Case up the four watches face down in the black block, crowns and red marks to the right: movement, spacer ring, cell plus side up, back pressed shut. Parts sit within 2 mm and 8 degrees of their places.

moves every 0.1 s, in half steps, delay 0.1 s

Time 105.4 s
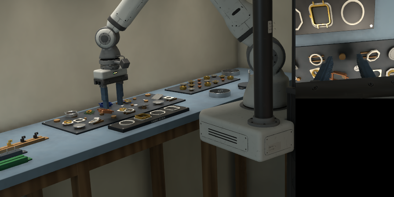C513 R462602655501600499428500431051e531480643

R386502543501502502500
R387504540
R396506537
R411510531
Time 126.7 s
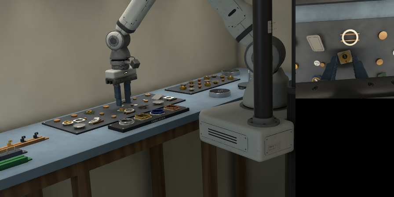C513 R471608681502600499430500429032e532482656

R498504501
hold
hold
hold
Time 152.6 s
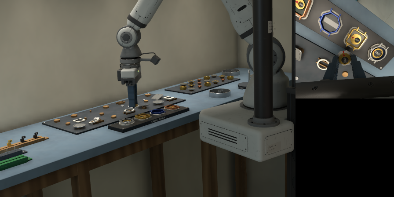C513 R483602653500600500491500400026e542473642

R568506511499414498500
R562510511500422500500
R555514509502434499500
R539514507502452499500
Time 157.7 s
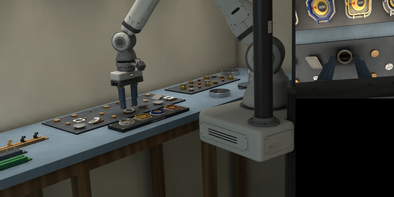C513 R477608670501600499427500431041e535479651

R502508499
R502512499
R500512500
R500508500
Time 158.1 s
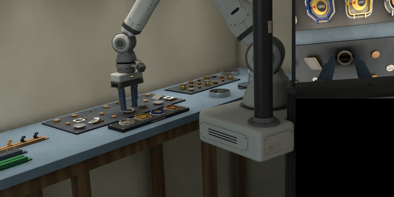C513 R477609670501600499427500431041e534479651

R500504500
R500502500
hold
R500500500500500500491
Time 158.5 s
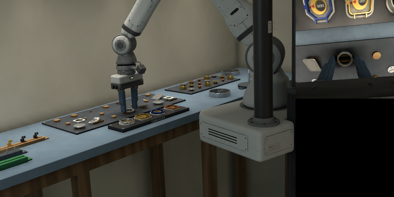C513 R477610670501600499427500431041e533480651

R500500500
hold
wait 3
R500484500
R501470497
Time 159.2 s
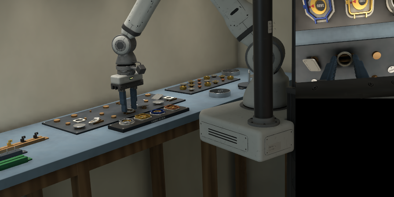C513 R477610670501600499427500431034e533480651

R501462485
R501464468
R499476436
R500486408
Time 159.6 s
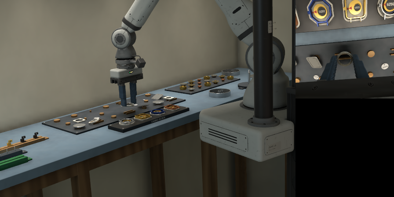C513 R477604667501600499427500431034e537477648

R500498391
R500504391
R501510401
R500514415
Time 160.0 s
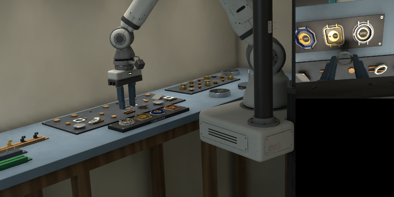C513 R477603647501600500427501431034e538475639

R500516438
R499514462
R500510483
R500506496
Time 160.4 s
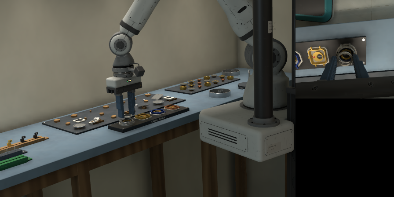C513 R477606633501600500427501431034e537476633

hold
hold
hold
R500504500
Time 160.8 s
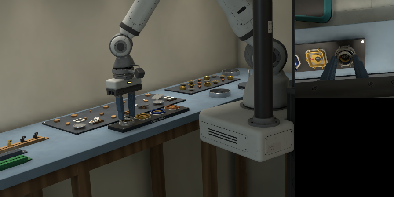C513 R477606633501600499427500431034e536476633

R500510500
R500510500
R500508500
R500504500
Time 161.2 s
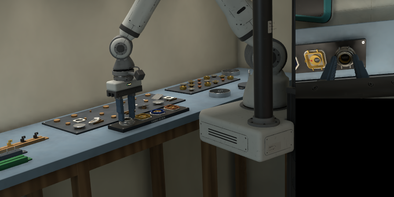C513 R477608633501600499427500431034e535477633

hold
R500500500
hold
hold
R500500500500500500505
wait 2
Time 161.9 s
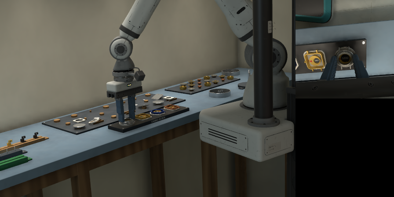C513 R477609633501600499427500431034e534477633

hold
R500494500
R500482500
R494474502500506500500
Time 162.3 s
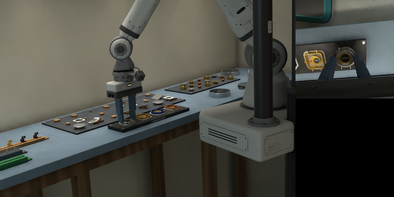C513 R477608633501600499427501431039e535477633

R486472508500516500500
R466478517500536500500
R444486527500560500500
R428494536500576500500
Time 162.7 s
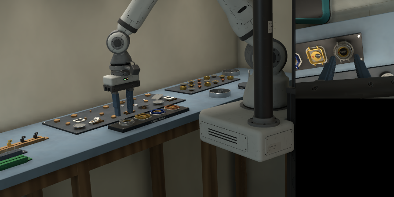C513 R473603634501600499419500441039e536476634

R422498538500582500500
R424500537500582500500
R424500537500582500500
R424502537503582501500
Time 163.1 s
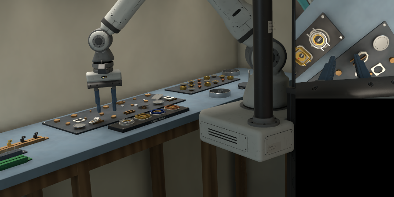C513 R458602642501600499400501493039e527482637

R424506537503584501500
R427512534501578502500
R435520531500570500500
R450526525500556500500
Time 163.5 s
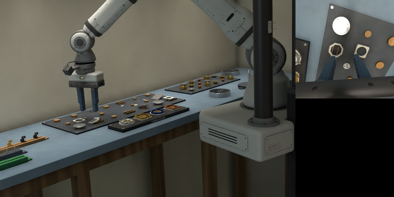C513 R443604649501600500412501548039e518491641

R465526515501538502500
R481520507501520502500
R493512503
hold
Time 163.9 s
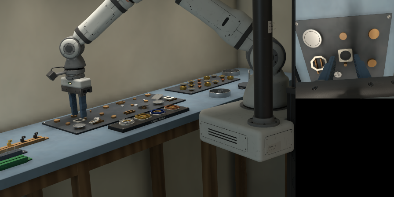C513 R435609653501600500431501572039e511498643

hold
R502500499
hold
R500500500
R500502500
R500510500500502500500
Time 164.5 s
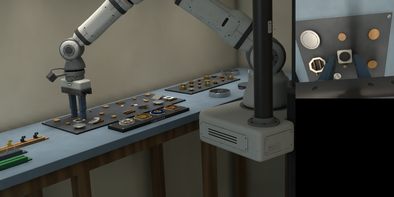C513 R435610653501600500431501572039e511499643

R500514500
R500512500
R502508499
R502506499
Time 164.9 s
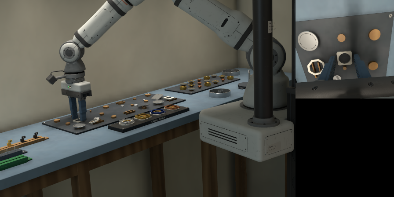C513 R435612653501600500431501573039e510500643

hold
hold
R500500500500500500491
hold
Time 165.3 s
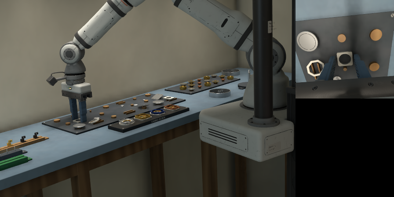C513 R435613653501600500431501573039e510500643

hold
hold
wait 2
R500484500
R502466499
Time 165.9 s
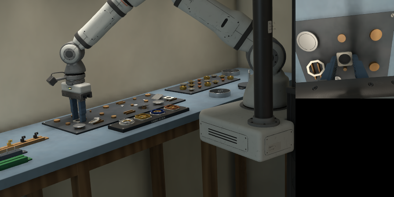C513 R435613653501600500431501573033e510500643

R516452498
R538452494
R573464490
R603480485
